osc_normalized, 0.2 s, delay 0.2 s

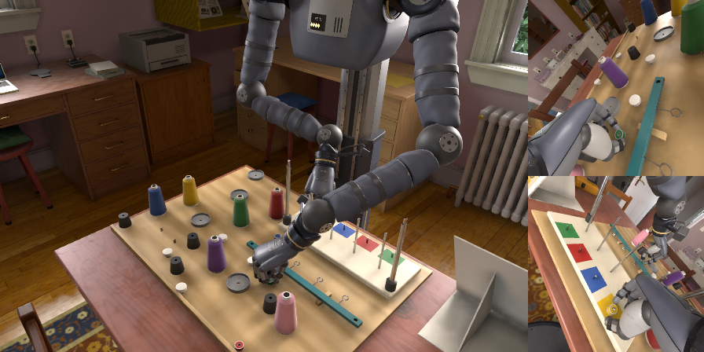R 223 96 44, 0 1 -100, 92 39 1, 15, tips 16 26 124, 15 69 125, 7 44 65, -10 41 58, -22 41 53. L 508 130 26, 0 0 -100, -69 73 0, 5, tips 14 -31 124, 16 -59 126, 6 -44 70, -9 -40 62, -21 -39 55. Base. Camera 1048 582 746, -65 -56 -52, -65 76 -1

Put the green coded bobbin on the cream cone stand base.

[0.000, -0.001, 0.073, 0.000, 0.000, 0.000, 0.61, 0.001, 0.006, 0.000, 0.000, 0.000, 0.000, -0.003, -0.002, 0.011, 0.000, 0.000, 0.000, -0.004, 0.000, 0.007, -0.009, 0.009, 0.060, 0.000, 0.000, 0.000, 1.00, 0.000, 0.000, 0.000, 0.000, 0.000, 0.000, 0.000, -0.001, -0.011, -0.003, 0.001, -0.010, -0.002, -0.005, -0.007, 0.000, 0.000, 0.000]
